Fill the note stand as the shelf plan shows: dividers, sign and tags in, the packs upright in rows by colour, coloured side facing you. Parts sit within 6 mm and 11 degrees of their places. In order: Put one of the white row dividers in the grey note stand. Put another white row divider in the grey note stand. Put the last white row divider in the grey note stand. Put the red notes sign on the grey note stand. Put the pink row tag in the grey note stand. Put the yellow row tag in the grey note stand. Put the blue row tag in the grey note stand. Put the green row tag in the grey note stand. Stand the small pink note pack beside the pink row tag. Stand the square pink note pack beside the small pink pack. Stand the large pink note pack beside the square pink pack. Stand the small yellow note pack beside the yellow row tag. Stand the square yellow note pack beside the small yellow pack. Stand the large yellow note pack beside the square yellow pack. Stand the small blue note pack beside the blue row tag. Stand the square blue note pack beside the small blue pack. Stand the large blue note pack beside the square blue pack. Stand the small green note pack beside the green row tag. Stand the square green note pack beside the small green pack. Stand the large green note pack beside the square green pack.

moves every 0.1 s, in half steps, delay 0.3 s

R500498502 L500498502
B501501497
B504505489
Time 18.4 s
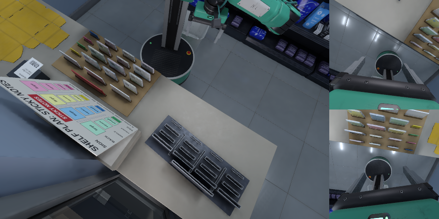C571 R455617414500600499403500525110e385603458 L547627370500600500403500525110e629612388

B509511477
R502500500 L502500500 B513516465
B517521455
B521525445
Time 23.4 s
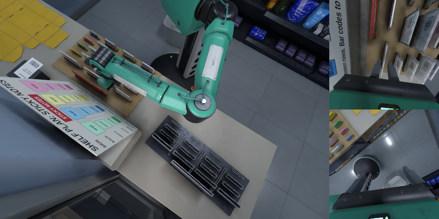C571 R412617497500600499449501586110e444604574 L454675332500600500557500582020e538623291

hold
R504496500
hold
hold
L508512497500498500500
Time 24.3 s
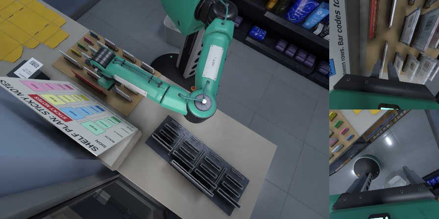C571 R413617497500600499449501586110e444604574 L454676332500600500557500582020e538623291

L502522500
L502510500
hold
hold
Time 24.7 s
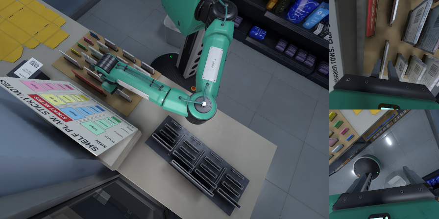C571 R413617497500600499449501586110e444604574 L456683331500600500556500583020e540626291

L502498500500500500479
hold
hold
hold
hold
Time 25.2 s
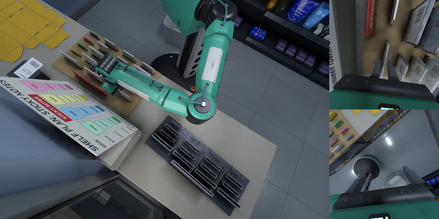C571 R413617497500600499449501586110e444604574 L456684331500600500556500583010e540627291

hold
hold
hold
L504498500
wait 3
L502482500
L504466500
L506452498e502474498
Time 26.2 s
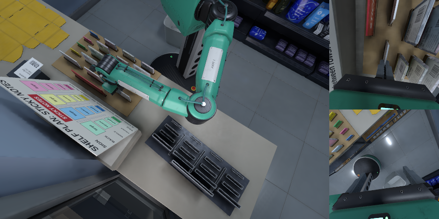C571 R413617497500600499449501586110e444604574 L456684331500600500556500583003e540627291

L515448493500498500500
L538454479500488500500
L563468465500478500500
L582478449500468500500
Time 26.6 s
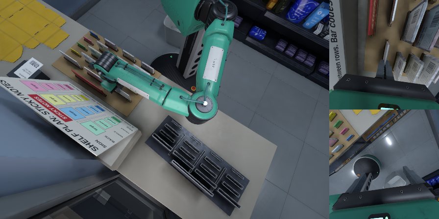C571 R413617497500600499449501586110e444604574 L456678331500600500556500583003e540624290

L590482443500464500500
L593482438500460500500
L591482438500460498500
L589482435500462498500e603490504
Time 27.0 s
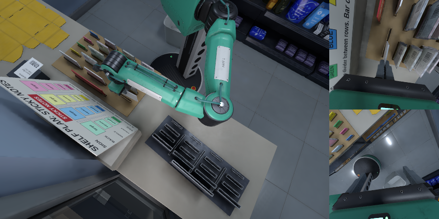C571 R413617497500600499449501586110e444604574 L467671324500600500543500590003e553621288

L587482433500462500500e601490510
L587484433500460500500e598494516
L587484433500460498500e590496519
L585484429500462498500
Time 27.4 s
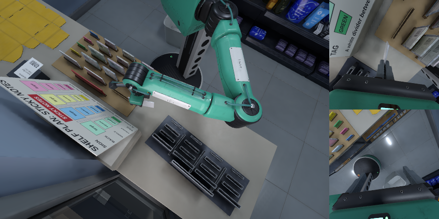C571 R413617497500600499449501586110e444604574 L486668310500600500516500599003e576620287

L582488427500462500500
L582494427500462500500
L582496427498460500500
L580496427498460500500
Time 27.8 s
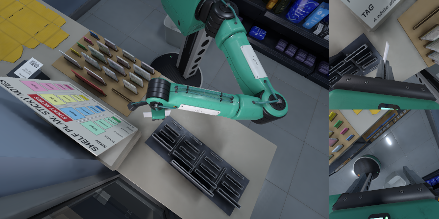C571 R413616497500600499449501586110e444604574 L504664296500600500487500599003e597619291

L580496425498460500500
L580498425500462498500
L580498423500462498500
L578498421500462500500e532502518
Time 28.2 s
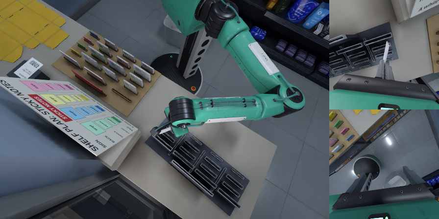C571 R413616496500600499449501586110e444604574 L521664280500600500459500591003e613618298

L578498421498466500500e527504516
L578498423498474500500e521502512
L578498423498482500500e517500511
L578498421e508500505
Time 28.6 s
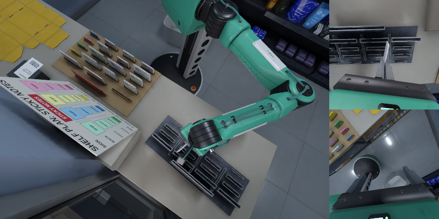C571 R413617496500600499449500586110e444604574 L538664263500600501435499576003e622618303

L578498421e502500502
L578498421500500498500e498500498
L574498426e492502495
L565500435
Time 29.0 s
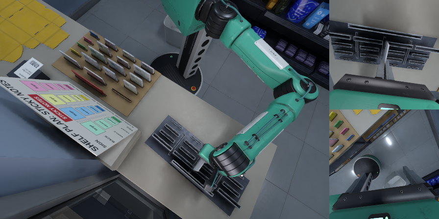C571 R413616496500600499449500586110e444604574 L554664246499600500425499566003e626618306

L556502445
L539510463
L522516480
L509512491
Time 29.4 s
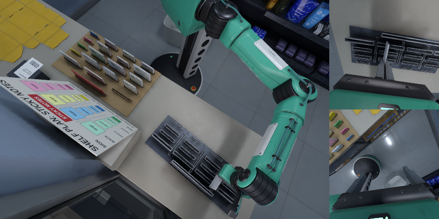C571 R413617496500600499449500586110e444604574 L569664230500600501424499566003e624619305

L502504500498500500500
hold
hold
L500496502
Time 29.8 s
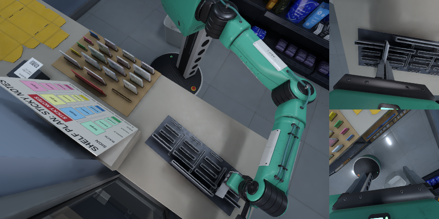C571 R413616496500600499449500586110e444604574 L575667224500600501425500566003e623618304

hold
L498496502
hold
hold
L500496502
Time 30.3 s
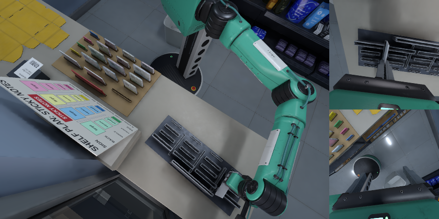C571 R413616496500600499449500586110e444604574 L575667224500600500425500566003e623618304

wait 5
L502498506
L505500508
L507500509500498500500
L509500511
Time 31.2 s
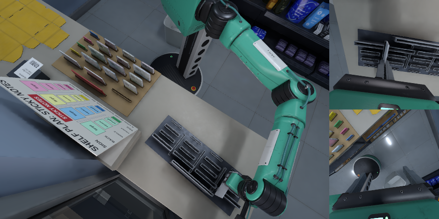C571 R413616496500600499449500586110e444604574 L574667224500600500425500566003e623618304

L507502511500498500500
L505504508500498500500
L502506504
L502508502
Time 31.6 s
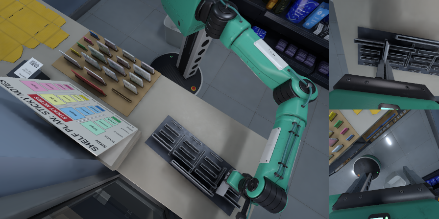C571 R413616496500600499449500586110e444604574 L576667226500600500424500565003e625618305

L502510502
L502510502
L502508504
L500508502
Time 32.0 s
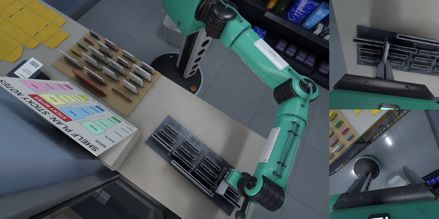C571 R413616496500600499449500586110e444604574 L576670226500600500424500564003e626618305

L500510502
L500510502
L502508502
L502508502
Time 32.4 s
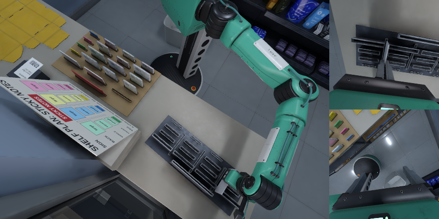C571 R413616496500600499449500586110e444604574 L576672226500600500424500564003e626618306

L500508502
L500508504
L500510504
L502510502
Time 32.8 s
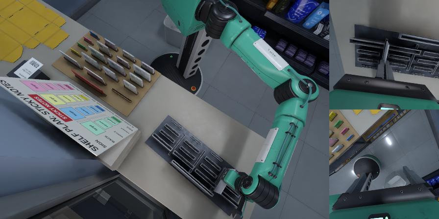C571 R413616496500600499449500586110e444604574 L576675226500600500424500564003e626618306

L502508502
L500508502
L500508502
L500510502
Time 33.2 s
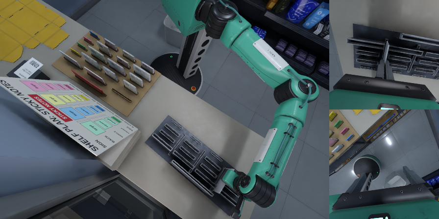C571 R413616496500600499449500586110e444604574 L576677226500600500424500564003e626618306

L500510502
L500508502
L502508502
L502510502
